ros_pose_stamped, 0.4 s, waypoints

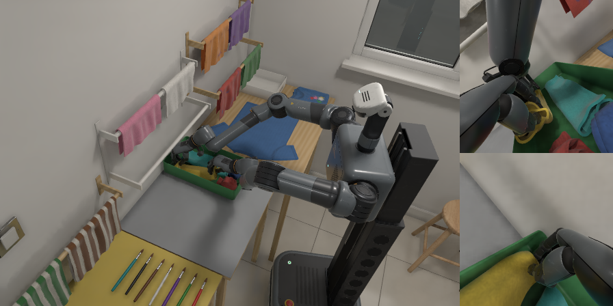R 769 -231 44, 7 0 -100, 100 2 7, 0, tips 21 42 121, 25 61 125, 6 57 125, -13 52 121. L 587 -180 81, 35 -17 -92, -83 40 -39, 0, tips 14 -44 121, 24 -58 124, 6 -60 125, -13 -54 121. Base. Camera 465 1039 1346, 4 -73 -68, -99 -12 7
right_pose: {position: {x: 0.7694, y: -0.2314, z: 0.0441}, orientation: {x: 0.701, y: 0.713, z: 0.022, w: 0.025}}
right_gripper: {position: 0.0000}
right_thumb: {thumb_x: 0.0211, thumb_y: 0.0425, thumb_z: 0.1215}
right_index: {index_x: 0.0247, index_y: 0.0609, index_z: 0.1254}
right_middle: {middle_x: 0.0056, middle_y: 0.0571, middle_z: 0.1251}
right_ring: {ring_x: -0.0130, ring_y: 0.0519, ring_z: 0.1212}
left_pose: {position: {x: 0.5871, y: -0.1795, z: 0.0811}, orientation: {x: -0.524, y: 0.829, z: -0.167, w: 0.104}}
left_gripper: {position: 0.0000}
left_thumb: {thumb_x: 0.0138, thumb_y: -0.0435, thumb_z: 0.1206}
left_index: {index_x: 0.0245, index_y: -0.0579, index_z: 0.1242}
left_middle: {middle_x: 0.0056, middle_y: -0.0600, middle_z: 0.1246}
left_ring: {ring_x: -0.0132, ring_y: -0.0537, ring_z: 0.1214}
base: {forward: 0.0000, left: 0.0000, turn_left: 0.000}

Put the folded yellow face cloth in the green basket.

right_pose: {position: {x: 0.7747, y: -0.2349, z: 0.0313}, orientation: {x: 0.700, y: 0.712, z: 0.039, w: 0.042}}
right_thumb: {thumb_x: 0.0211, thumb_y: 0.0674, thumb_z: 0.1084}
right_index: {index_x: 0.0227, index_y: 0.0396, index_z: 0.1163}
right_middle: {middle_x: 0.0056, middle_y: 0.0468, middle_z: 0.1199}
right_ring: {ring_x: -0.0130, ring_y: 0.0513, ring_z: 0.1211}
left_pose: {position: {x: 0.5895, y: -0.1831, z: 0.0564}, orientation: {x: -0.524, y: 0.829, z: -0.167, w: 0.104}}
left_thumb: {thumb_x: 0.0210, thumb_y: -0.0672, thumb_z: 0.1088}
left_index: {index_x: 0.0227, index_y: -0.0403, index_z: 0.1164}
left_middle: {middle_x: 0.0056, middle_y: -0.0504, middle_z: 0.1198}
left_ring: {ring_x: -0.0132, ring_y: -0.0533, ring_z: 0.1211}
base: {forward: 0.0000, left: 0.0001, turn_left: 0.000}
